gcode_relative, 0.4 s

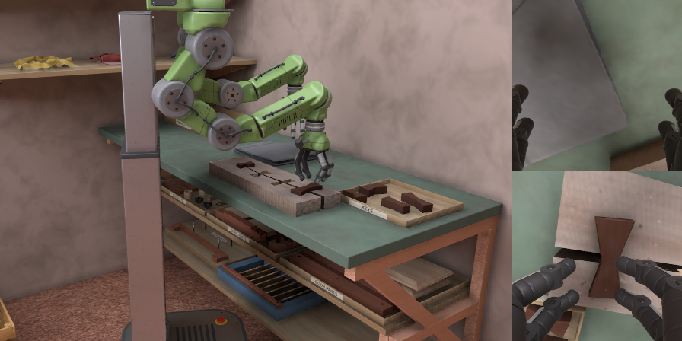R 406 -141 912, 0 0 -100, -64 76 0, 37, tips 18 -27 146, 18 26 147, -18 26 147, -18 -27 147. L 459 337 949, 0 0 -100, 0 -100 0, 126, tips 18 74 147, 18 -74 147, -18 -74 147, -18 74 147. Base. Camera -53 -1697 1425, 17 94 -29, 99 -17 1

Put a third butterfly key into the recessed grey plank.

T1 G91 G1 X51.7 Y-20.9 Z4.8 A-0.1 B0.0 C15.4 S49.6
T1 M100 (thumb) 0.0 -1.0 0.0
T1 M100 (index) 0.0 1.4 0.0
T1 M100 (middle) 0.0 1.4 0.0
T1 M100 (ring) 0.0 -1.4 0.0
T2 G91 G1 X0.4 Y0.2 Z-0.3
